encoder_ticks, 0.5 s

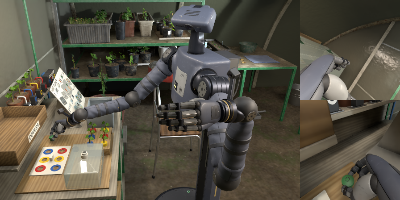R joints 40 9 -25 54 -20 -55 112, 762 -242 41, 60 23 -76, 36 -93 0, 12, tips 17 29 124, 15 69 125, 6 45 63, -10 42 56, -22 42 51. L joints 9 39 72 132 73 -79 61, 361 487 529, 86 -49 -13, -50 -79 -36, 96, tips 15 12 123, 21 -106 124, 4 -106 125, -13 -107 122, -28 -104 102. Torso joints 760. Base. Camera 564 1028 828, -25 -87 -43, -96 27 0
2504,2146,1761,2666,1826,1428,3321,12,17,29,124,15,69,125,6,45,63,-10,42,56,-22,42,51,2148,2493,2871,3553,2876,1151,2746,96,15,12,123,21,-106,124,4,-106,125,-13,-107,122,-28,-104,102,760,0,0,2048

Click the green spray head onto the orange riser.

2355,2307,1810,3050,1976,1280,3193,0,20,67,105,23,28,104,6,45,62,-11,43,56,-22,41,51,2148,2492,2871,3552,2876,1151,2744,96,15,12,123,21,-106,124,4,-106,125,-13,-107,122,-28,-104,102,761,0,0,2048
